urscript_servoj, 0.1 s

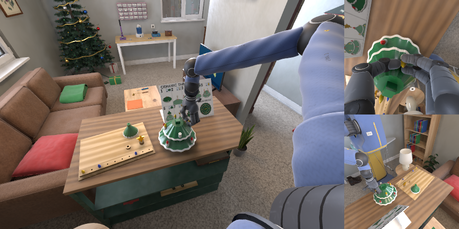R joints 111 52 -127 109 -68 6 -48, 705 -386 157, -1 0 -100, -98 -22 1, 0, tips 0 -13 158, 15 8 159, -15 10 160. Torso joints 760. Camera 135 -40 785, 70 -29 -65, -38 -92 0
servoj([1.9439, 0.9104, -2.2161, 1.9076, -1.1797, 0.1002, -0.8460])
rq_move(255)
set_thumb([0.000, -0.013, 0.158])
set_index([0.015, 0.008, 0.159])
set_middle([-0.015, 0.010, 0.160])
set_torso([0.760])

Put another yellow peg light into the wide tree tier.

servoj([1.9394, 0.9112, -2.2166, 1.9063, -1.1765, 0.0962, -0.8474])
set_thumb([0.000, -0.010, 0.157])
set_index([0.015, 0.006, 0.158])
set_middle([-0.015, 0.007, 0.158])
